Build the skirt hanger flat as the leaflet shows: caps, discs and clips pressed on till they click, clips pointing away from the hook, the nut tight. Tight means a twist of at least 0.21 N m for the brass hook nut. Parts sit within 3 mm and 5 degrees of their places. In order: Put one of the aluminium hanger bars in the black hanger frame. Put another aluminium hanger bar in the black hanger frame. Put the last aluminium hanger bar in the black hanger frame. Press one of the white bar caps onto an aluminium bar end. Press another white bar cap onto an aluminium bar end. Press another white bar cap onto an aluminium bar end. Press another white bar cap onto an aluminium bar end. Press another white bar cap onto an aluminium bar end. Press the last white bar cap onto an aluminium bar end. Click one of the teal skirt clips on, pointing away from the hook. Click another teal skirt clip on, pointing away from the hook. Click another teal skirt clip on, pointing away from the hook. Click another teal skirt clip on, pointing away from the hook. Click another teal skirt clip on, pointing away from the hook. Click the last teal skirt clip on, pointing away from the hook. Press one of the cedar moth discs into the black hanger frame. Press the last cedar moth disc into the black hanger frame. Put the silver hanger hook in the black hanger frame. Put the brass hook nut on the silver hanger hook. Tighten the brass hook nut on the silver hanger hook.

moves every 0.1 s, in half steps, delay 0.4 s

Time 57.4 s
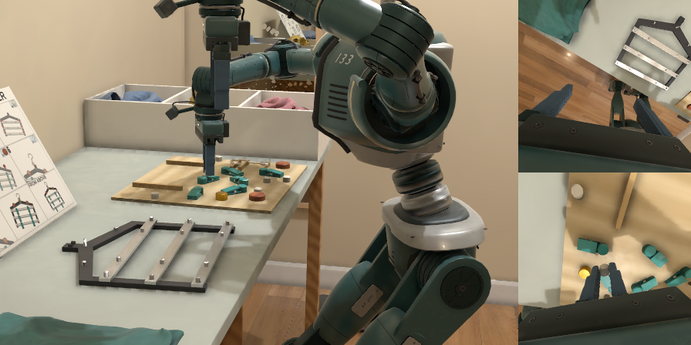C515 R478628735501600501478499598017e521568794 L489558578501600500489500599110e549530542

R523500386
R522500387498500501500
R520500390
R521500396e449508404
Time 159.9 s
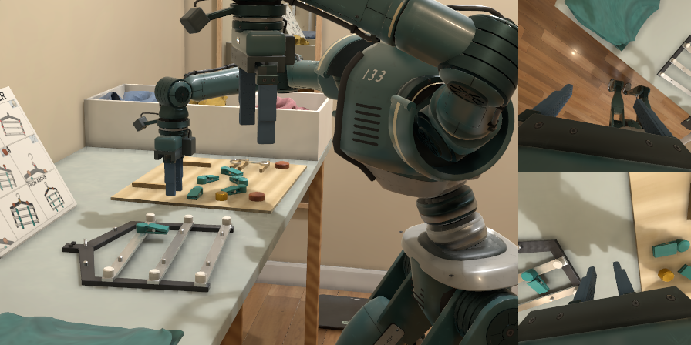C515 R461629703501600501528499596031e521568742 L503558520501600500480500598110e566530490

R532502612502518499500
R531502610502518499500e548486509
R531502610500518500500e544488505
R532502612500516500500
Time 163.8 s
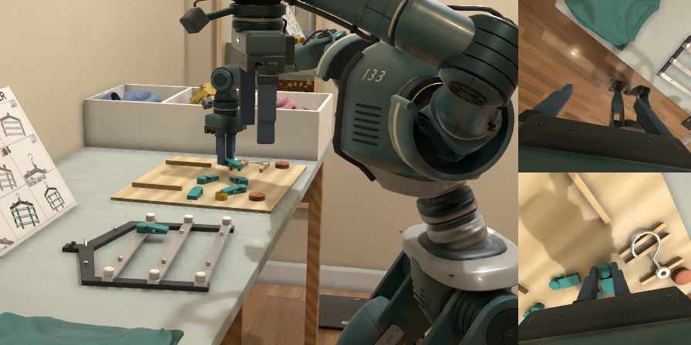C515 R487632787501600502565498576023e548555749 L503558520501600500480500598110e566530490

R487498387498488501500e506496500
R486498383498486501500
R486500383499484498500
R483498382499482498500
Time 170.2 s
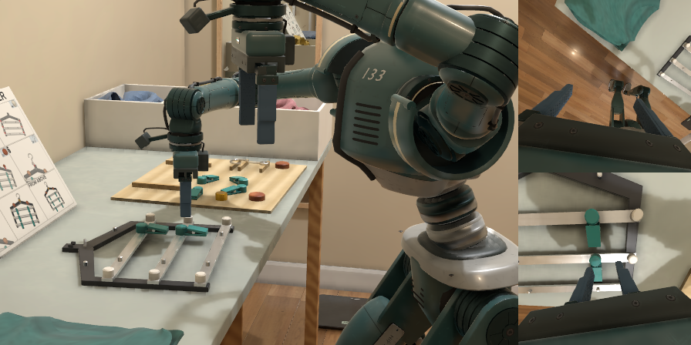C515 R469629663501600500488500599039e502575728 L503558520501600500480500598110e566530489

R522500575500460500500
R523502583500460500500
R524502587501460497500
R527502588502460499500
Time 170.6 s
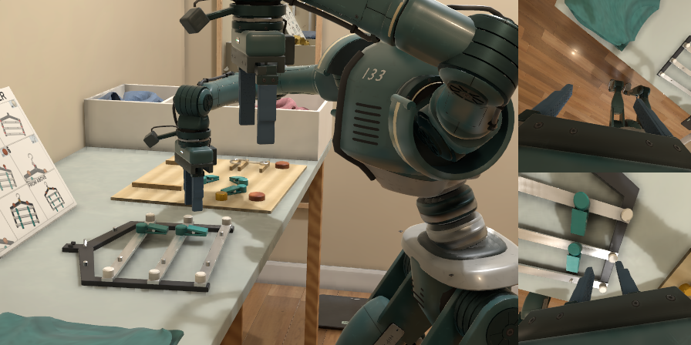C515 R473629674501600501460500592039e510572735 L503558520501600500480500598110e566530489

R527502588500460500500
R527502588500460500500
R525500589500460500500
R525500589500460500500e572472509
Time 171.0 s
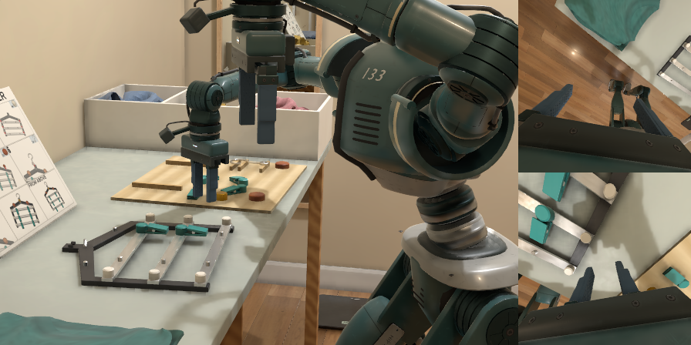C515 R478629692501600501436500577039e526566744 L503558520501600500480500598110e566530490

R525500589500460500500
R525502589500460500500
R525502589502460499500
R525502589502460499500
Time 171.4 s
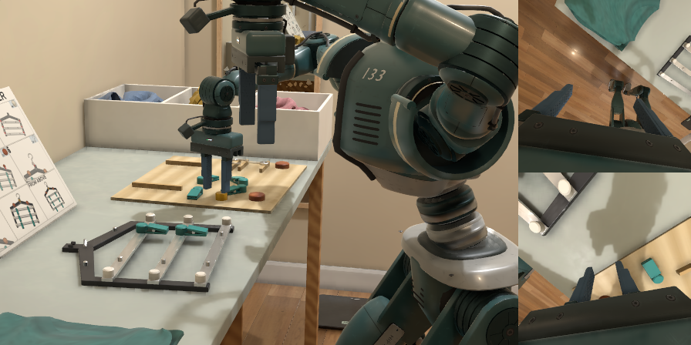C515 R484629710500600501417500555039e542558749 L503558520501600500480500598110e566530489

R524502587500460500500
R524502581500460500500e539490496
R522502575500460500500
R519500568500458500500
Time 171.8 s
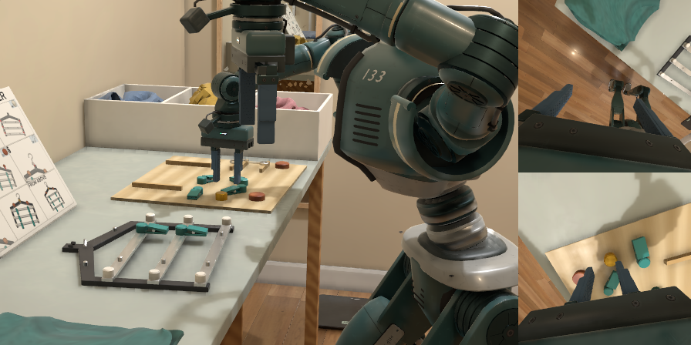C515 R489629729500600501405500530039e555552749 L503558520501600500480500598110e566530490

R516500560502458499500
R515500550502460499500
R512502543500460500500
R510500537500460500500
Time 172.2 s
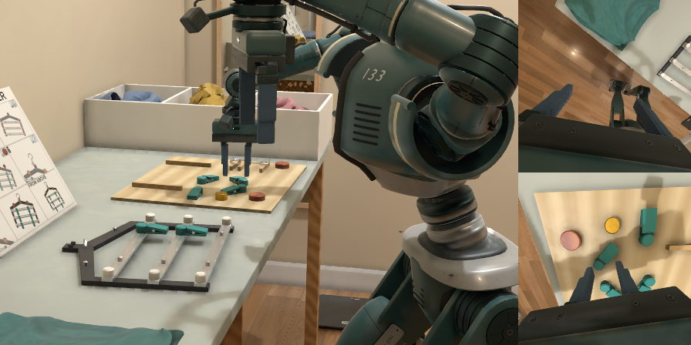C515 R494629744500600501400500505039e563549748 L503558520501600500480500598110e566530490

R506500528500462500500
R505500519502468499500
R502504512501476502500
R502506506500486500500
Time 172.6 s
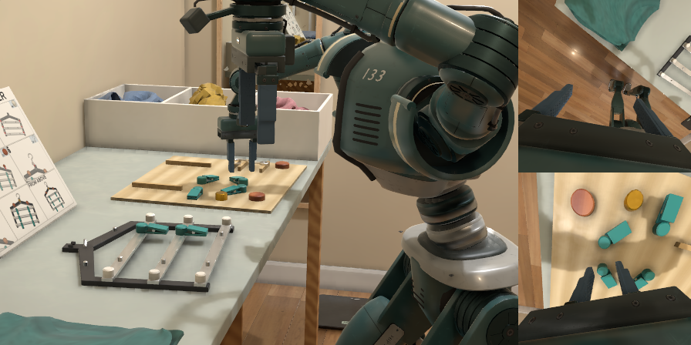C515 R498629756500600501404501473039e566548748 L503558520501600500480500598110e566530490

R501504502500494500500
hold
hold
hold
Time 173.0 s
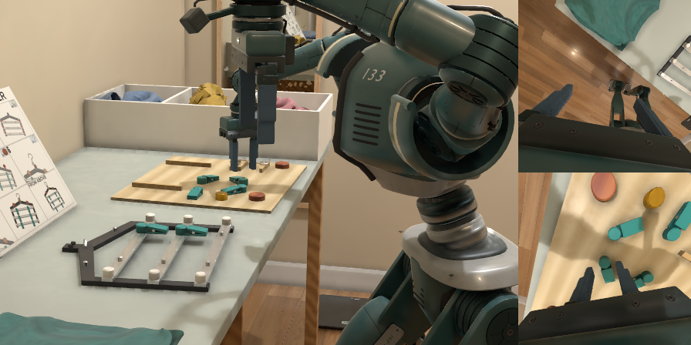C515 R498630759500600501411501454039e567548748 L503558520501600500480500598110e566530490

hold
R498518501
R499534503
R499542503
R500536500e493512503
R499520498
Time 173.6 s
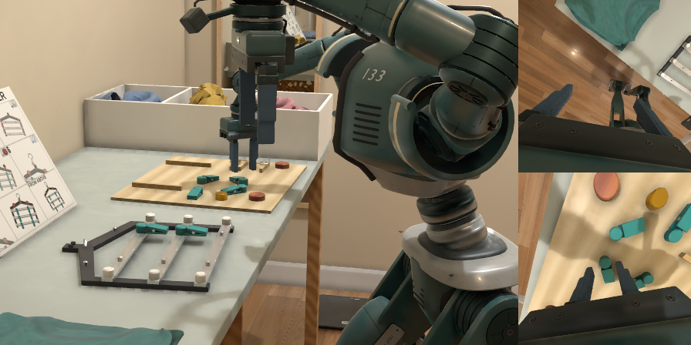C515 R499630759500600501412501452039e567548748 L503558520501600500480500598110e566530490

R500506500
hold
R500500500500500500474
hold
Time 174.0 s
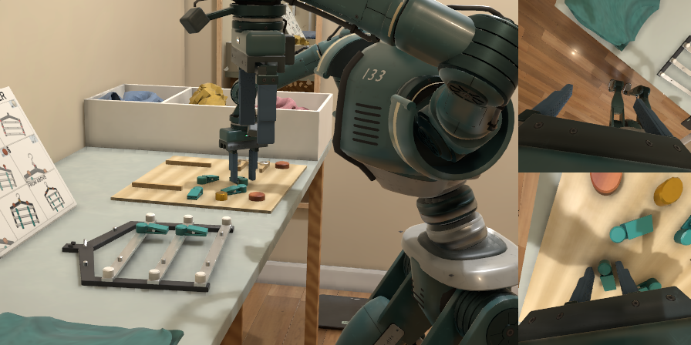C515 R498638760500600501412501452039e564550749 L503558520501600500480500598110e566530490

hold
hold
hold
hold
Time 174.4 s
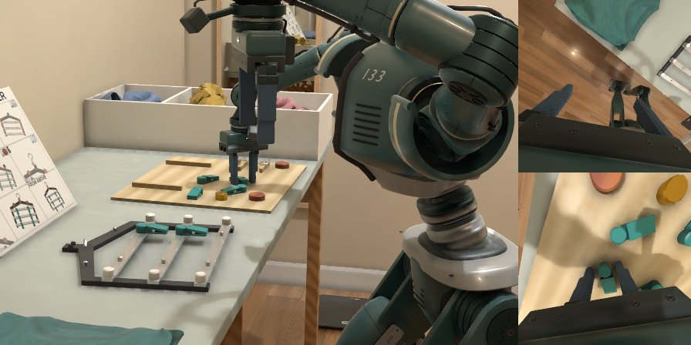C515 R499638760500600501412501452037e564551749 L503558520501600500480500598110e566530490

R500498500
R500490500
R500478500
R502462499
R501452497500504500500
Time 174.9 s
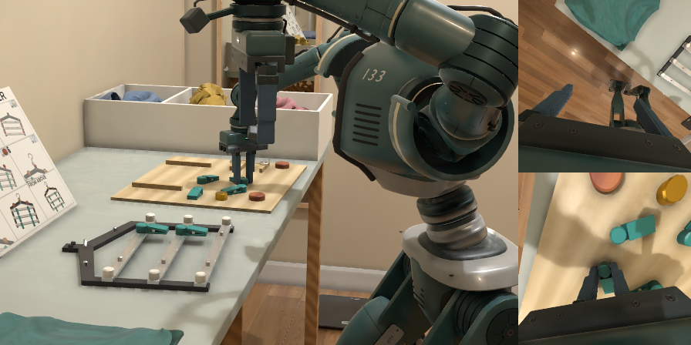C515 R498638760500600501412501452023e564551749 L503558520501600500480500598110e566530490

R499462492500510500500
R499480485500516500500
R498492477500524500500
R499498470500532500500
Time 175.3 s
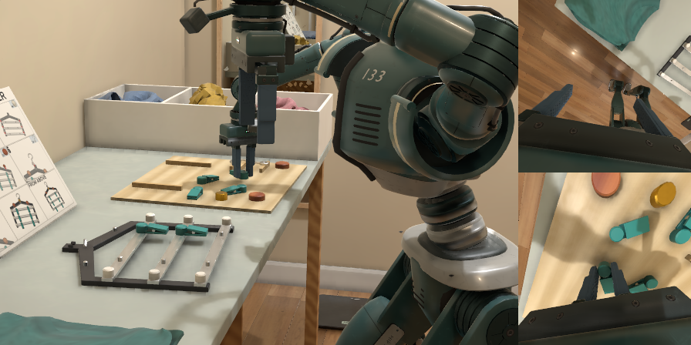C515 R499633760500600501412501452023e566550748 L503558520501600500480500598110e566530490

R498500460500536500500
R496500455499538498500
R495498446499540498500
R494500440500540500500
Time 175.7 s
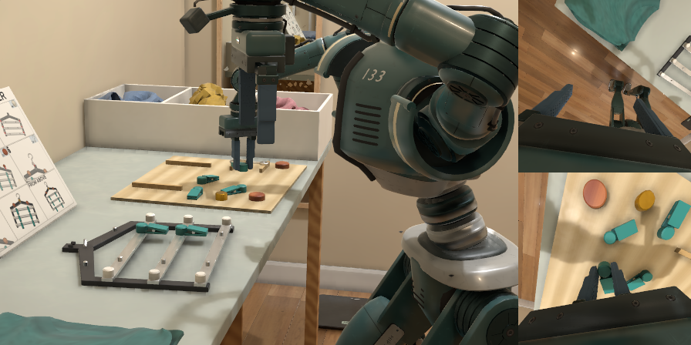C515 R498628756500600501406500465023e567548748 L503558520501600500480500598110e566530490

R495500431500540500500
R495498425498540501500
R493498419500540500500e481514505
R492500416500540500500
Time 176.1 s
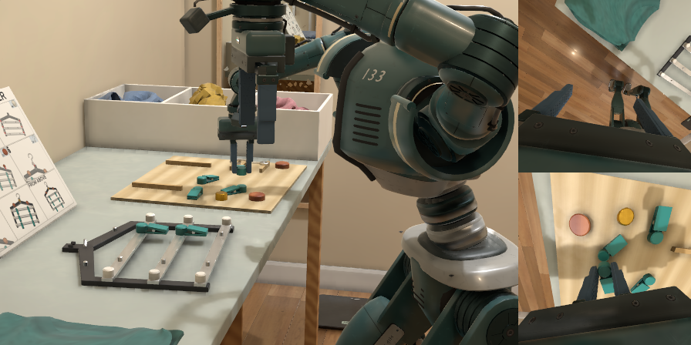C515 R497628748501600501401501489023e566548748 L503558520501600500480500598110e566530490

R493500413500540500500
R492498411500540500500
R492498411498540501500
R493500413498540501500
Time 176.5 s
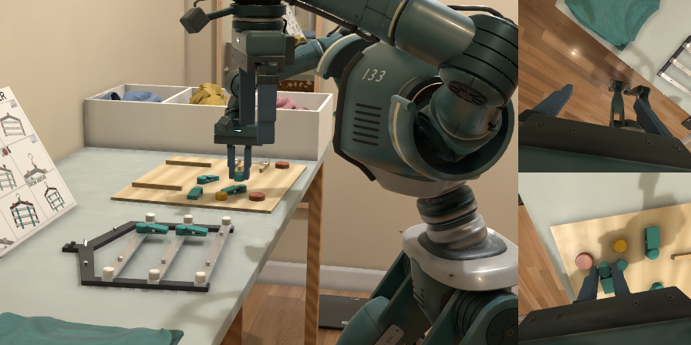C515 R495628730500600502402500520023e563549748 L503558520501600500480500598110e566530490

R493500413500540500500
R493498413500540500500
R493498413499540498500
R493498413498540501500
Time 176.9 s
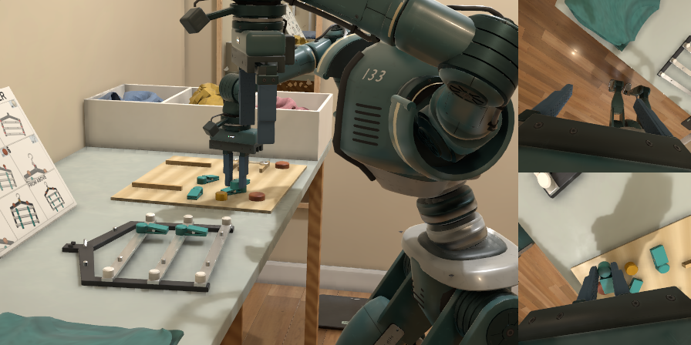C515 R493628711500600501412500547023e555552749 L503558520501600500480500598110e566530490

R490500412498540501500
R491500414500542500500
R492500417500542500500
R492498422498540501500e420532458
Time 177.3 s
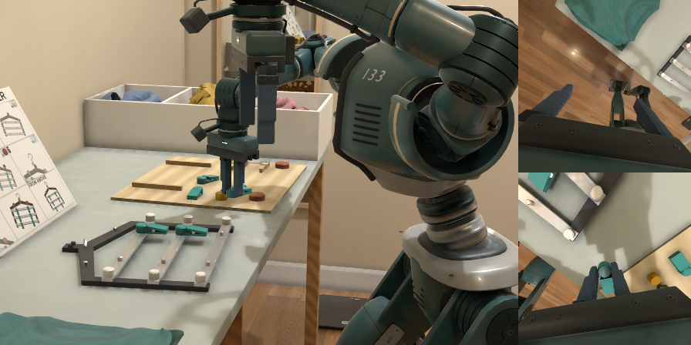C515 R492628693501600501429500570023e540559749 L503558520501600500480500598110e566530490

R493498430498540501500e428522457
R494498438500540500500e438522459
R495500446500540500500
R495500453498540501500
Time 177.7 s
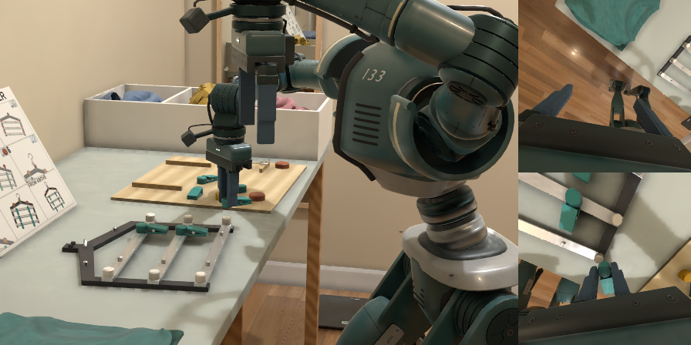C515 R490629675501600501452500588023e523568743 L503558520501600500480500598110e566530490

R497500458498540501500
R497500465500538500500
R497500475500532500500
R497502482500526500500
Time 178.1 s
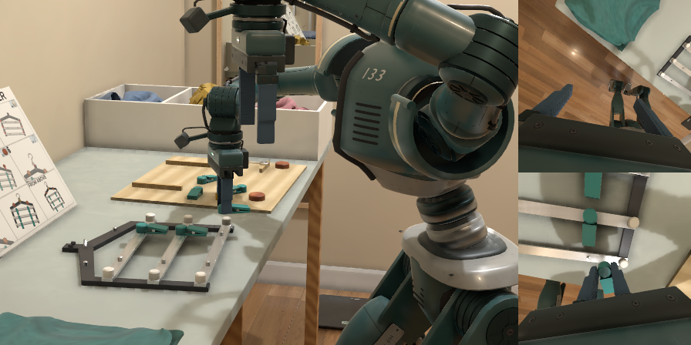C515 R488628663501600501478500598023e509573734 L503558520501600500480500598110e566530490

R500508489498518501500
R500512494500512500500
R499510498499506498500
hold
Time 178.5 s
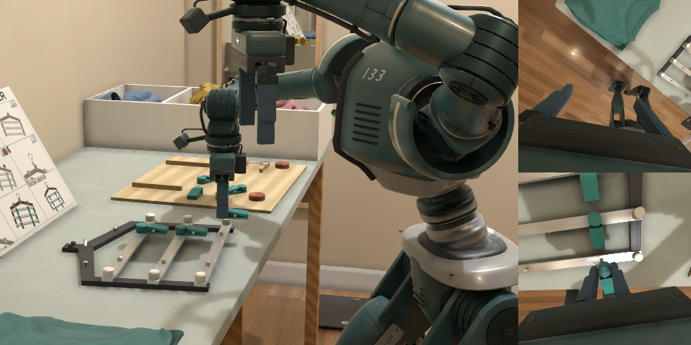C515 R488629656501600501501499600023e503576729 L503558519501600500480500598110e566530489

hold
hold
hold
R501512502
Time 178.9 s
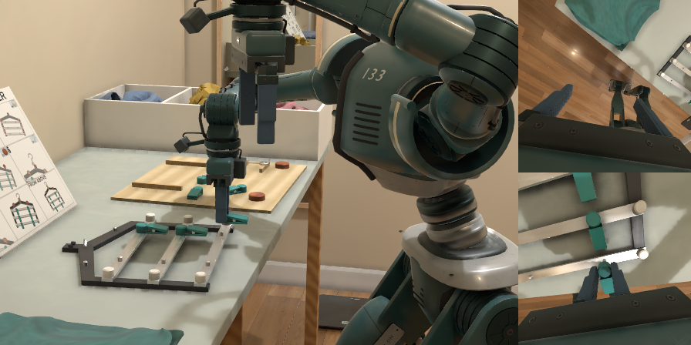C515 R487631655502600500511500599023e502578727 L503558520501600500480500598110e566530489

R501524502501502502500
R501528502
R500524500
R499520498
R499518498
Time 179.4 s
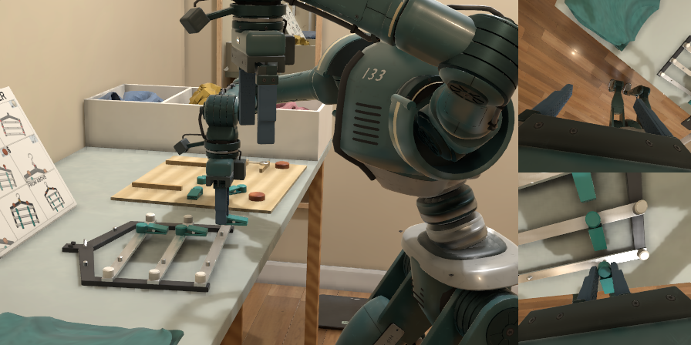C515 R487632655502600500511500599023e502578727 L503558520501600500480500598110e566530489

R500524500
R500526500
R500528500499500498500
R500526500
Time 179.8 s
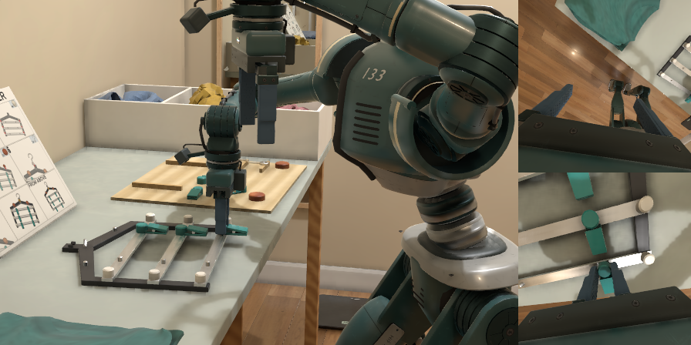C515 R487637655501600501512499599023e503580727 L503558520501600500480500598110e566530489

R500516500
R500506500
R500498500
R500490500
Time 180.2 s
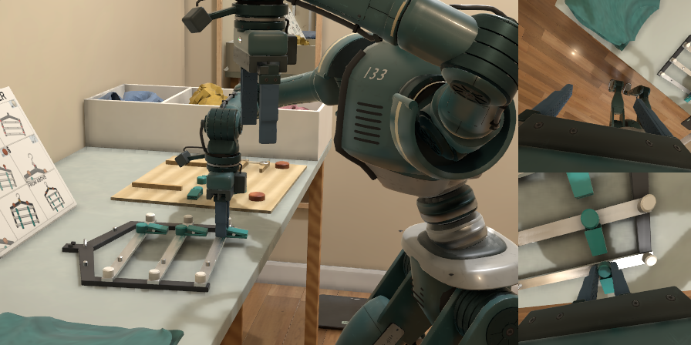C515 R488638655501600501512499599023e503581727 L504558519500600500480500598110e566530489

R500488500
hold
hold
hold
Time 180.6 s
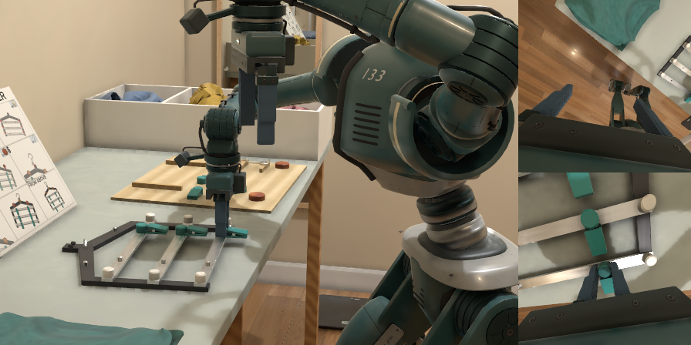C515 R488638655502600501512499599023e503581727 L503558520501600500480500598110e566530489

hold
R500502500
R500506500498500501511
hold
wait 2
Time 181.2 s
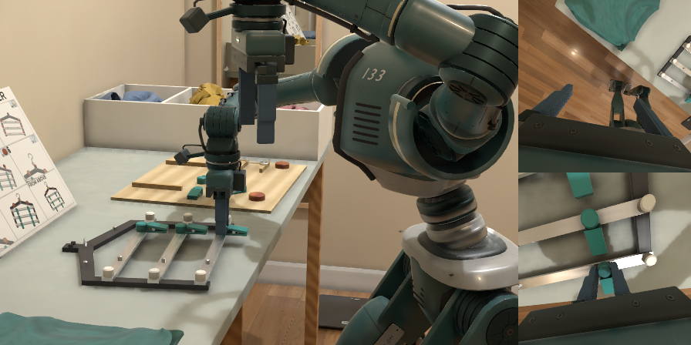C515 R488637655502600501512499599023e503580727 L503558520501600500480500598110e566530490

hold
R500492500
R501480502
R499466509500498500500
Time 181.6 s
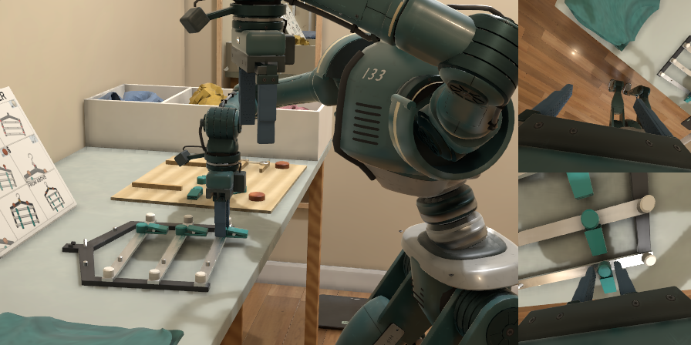C515 R488637655501600500512499599034e503580727 L503558520501600500480500598110e566530489

R499460520500496500505
R495472538502492499500
R491486557502488499500
R489498579500484500500
R487500595500480500500
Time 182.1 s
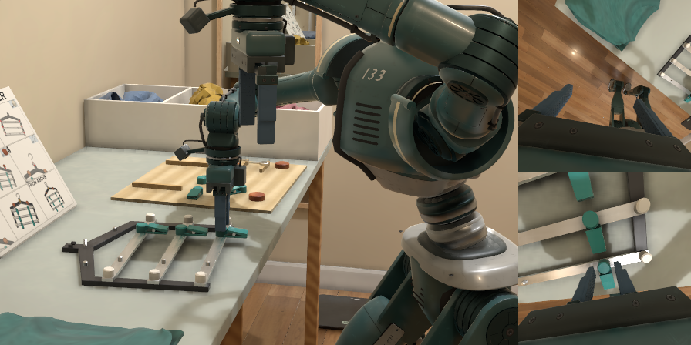C515 R487633656501600500512500599034e503579728 L503558520501600500480500598110e566530489

R483502609500476500500
R483502613500472500500
R482502616500468500500
R484500615502466499500
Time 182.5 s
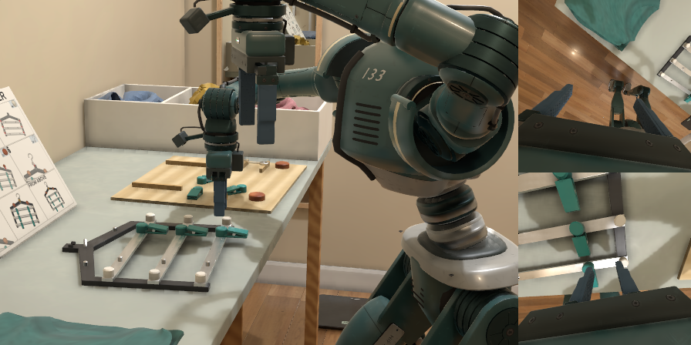C515 R486629667501600500504500600039e512573736 L503558519501600500480500598110e566530489

R482502616502464499500
R482502616500464500500
R482502616500464500500e548478509
R482500616501464502500e541488506
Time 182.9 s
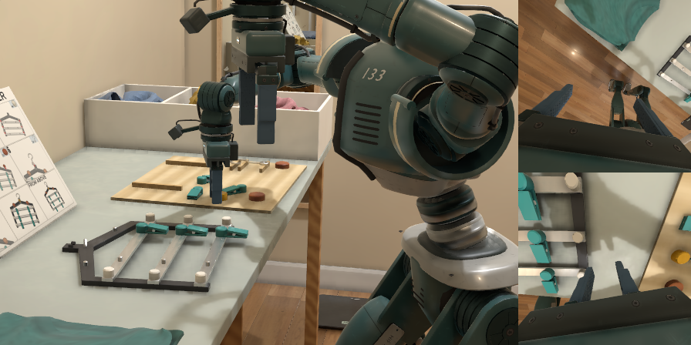C515 R483629690501600500484500599039e530564746 L503558520501600500480500598110e566530489

R481500614501464502500
R484502615502466499500
R482502616502466499500
R481500614500468500500
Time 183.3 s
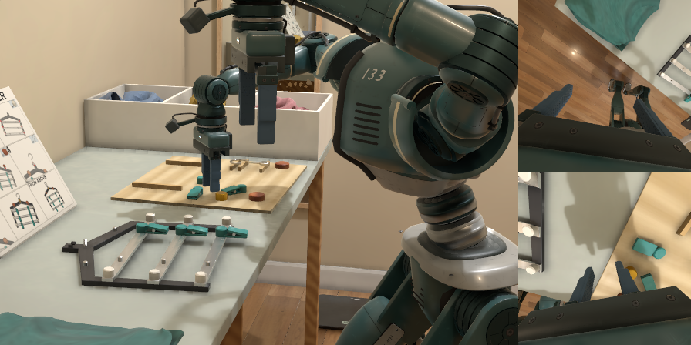C515 R480629715501600500460500592039e542557749 L503558520501600500480500598110e566530489

R484500604501472502500
R485502591503476501500
R488502571503482501500
R489502551500486500500
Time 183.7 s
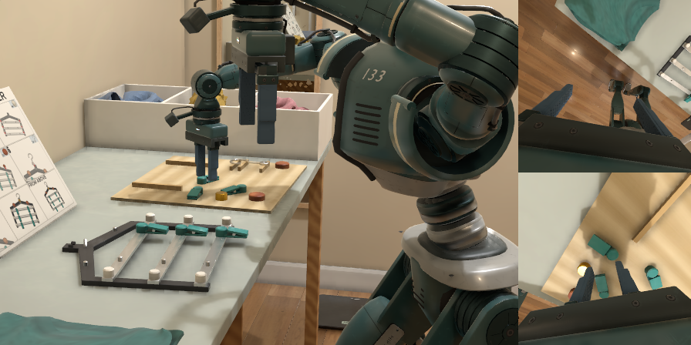C515 R476629739501600501439500579039e547556749 L503558520501600500480500598110e566530490

R494504530500490500500
R497506514
R500506504503498501500
hold
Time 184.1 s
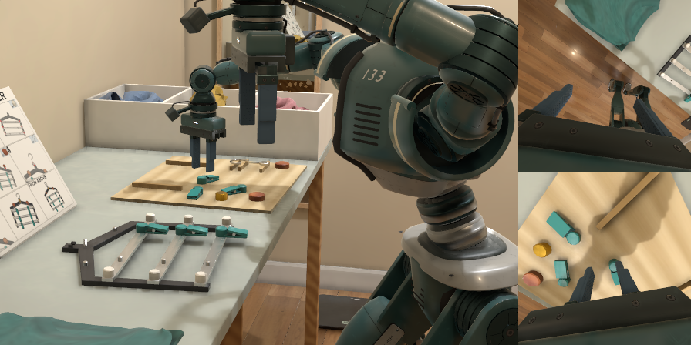C515 R474629759500600501426500568039e545557749 L503558520501600500480500598110e566530490

hold
hold
hold
R500518500
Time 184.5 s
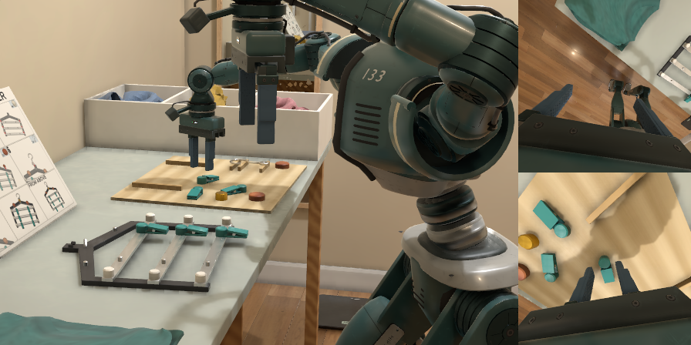C515 R473630763500600501423500564039e544557749 L503558520501600500480500598110e566530490

R501534502
R501542502
R500536500
R499522498
hold
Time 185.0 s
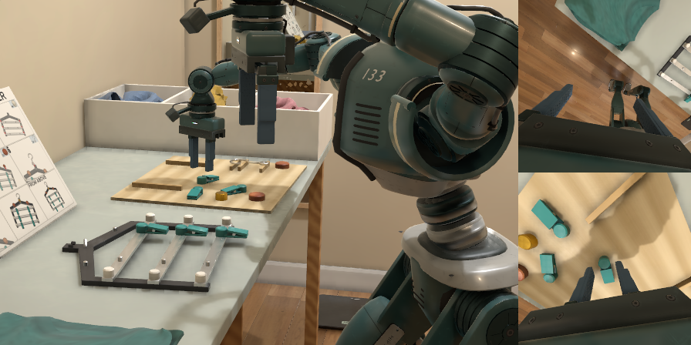C515 R473631763500600502423499564039e543557749 L503558519501600500480500598110e566530490

hold
R500498500500500500474
hold
R500500500
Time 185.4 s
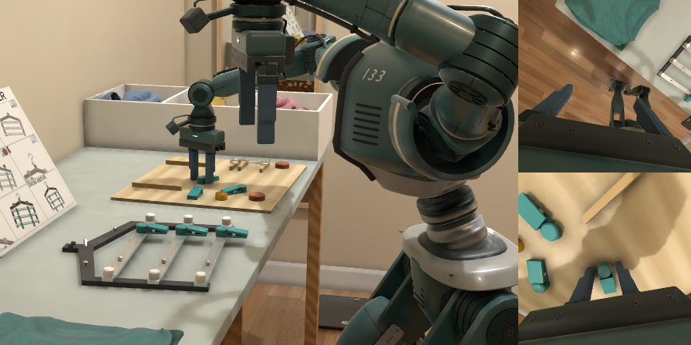C515 R473639763500600502423499564039e542559749 L503558520501600500480500598110e566530490

hold
hold
hold
R500498500
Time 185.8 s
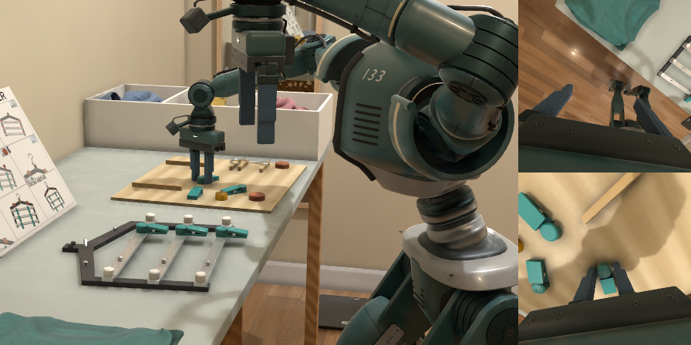C515 R473639763500600502423499564027e542559749 L503558520501600500480500598110e566530490

R500488500
R500476500
R500460496
R500450487
R494460468500502500500
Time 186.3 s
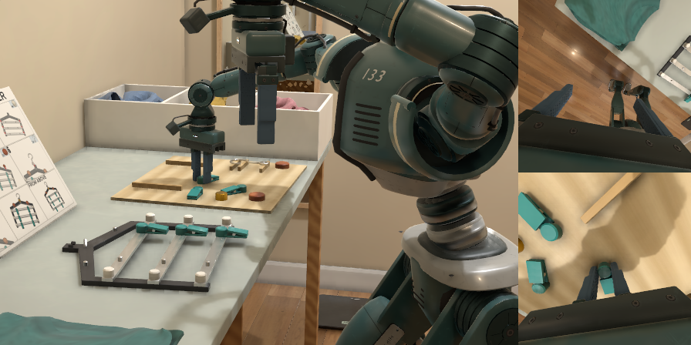C515 R473638763500600502423499564023e542559749 L503558520501600500480500598110e566530490

R488478447500506500500
R483492421499510498500
R480496401499512498500
R479500388500514500500
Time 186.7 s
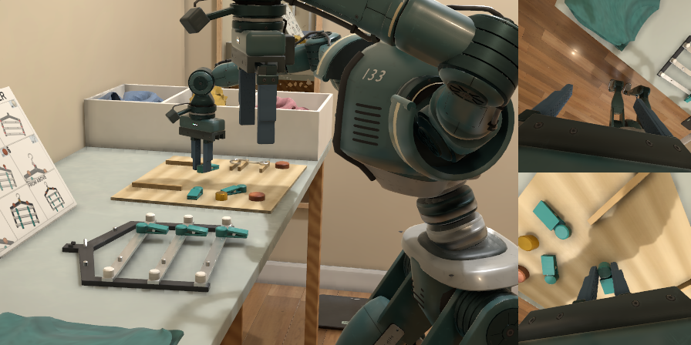C515 R473630761500600502423499564023e544557749 L503558520501600500480500598110e566530490

R478500386500516500500
R478498386500520500500
R478498384498524501500
R478498384498526501500
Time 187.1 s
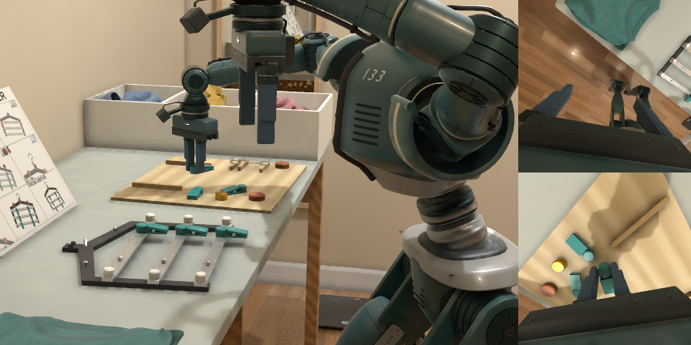C515 R469628744500600502428499569023e542558749 L503558520501600500480500598110e566530490

R478498384500526500500
R478498384500528500500e429526471
R478498384498528501500e426524464
R477498387498528501500e427522459
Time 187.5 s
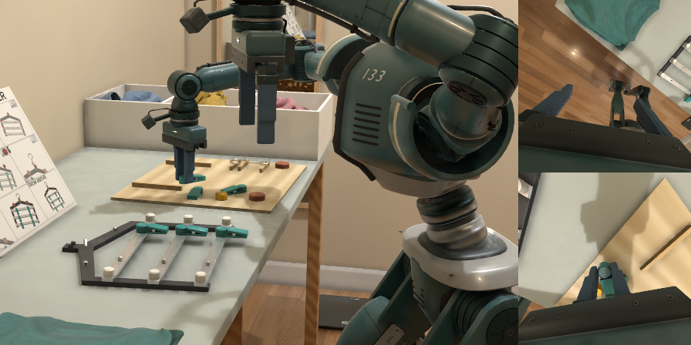C515 R464628720500600501439499579023e533562747 L503558520501600500480500598110e566530490

R478500386500528500500
R476498385500528500500
R478498384498528501500
R478498384498528501500
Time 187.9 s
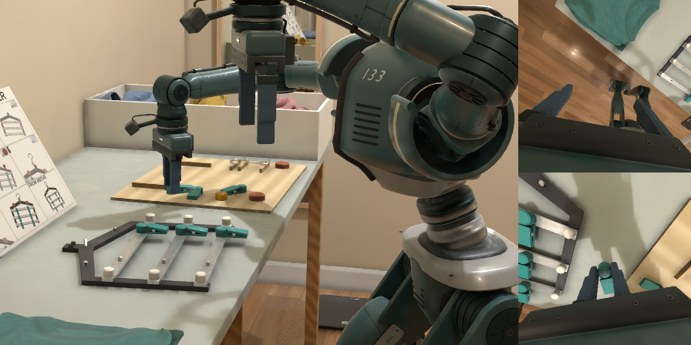C515 R460628698500600501454499589023e519568741 L503558520501600500480500598110e566530490

R478498384498528501500
R478498384500528500500
R478500384500526500500e438506408
R478500384500524500500
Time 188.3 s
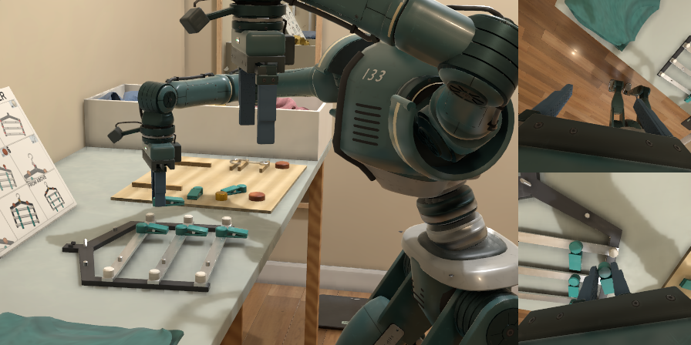C515 R454628672501600501475500597023e503574729 L503558520501600500480500598110e566530490

R476498385498520501500
R477498389498518501500
R479498394498514501500
R485502414499512503500
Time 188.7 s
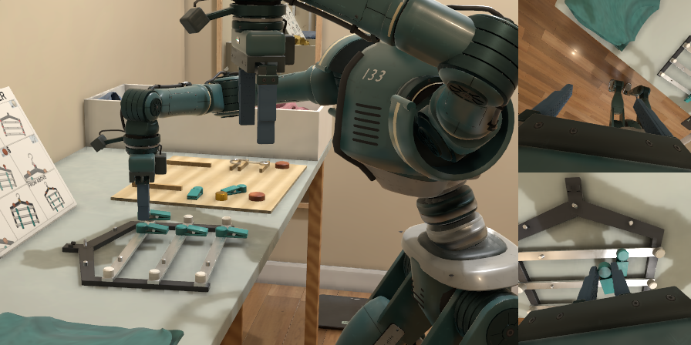C515 R449629647502600501494499600023e489577712 L503558520501600500480500598110e566530490

R486506435499510503500
R491512460498508501500
R495516481
R499512496500502500500
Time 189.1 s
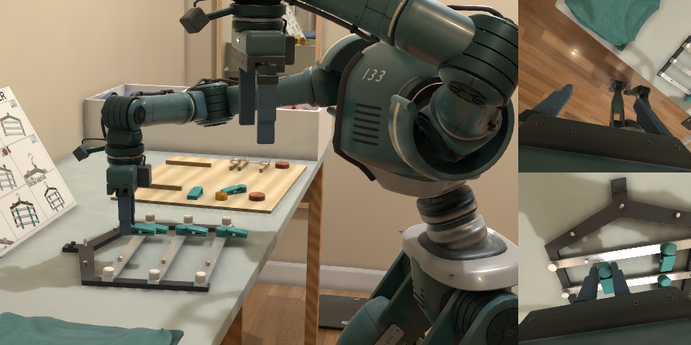C515 R444629625502600500506500600023e481578691 L503558519501600500480500598110e566530490

R500504500
hold
hold
hold
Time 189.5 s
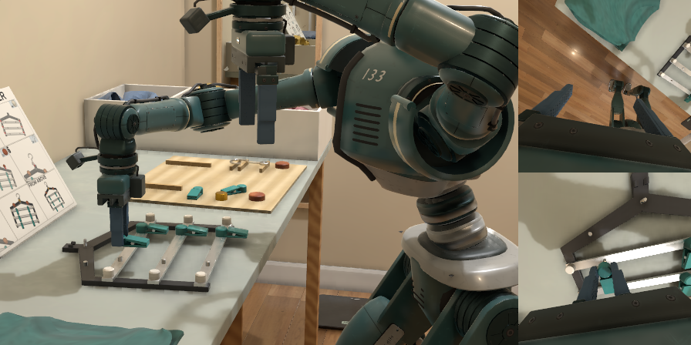C515 R443631618502600500511500599023e479579682 L503558520501600500480500598110e566530490

R500512500
R500524500
R500530500
R500524500
R500520500
R498518501
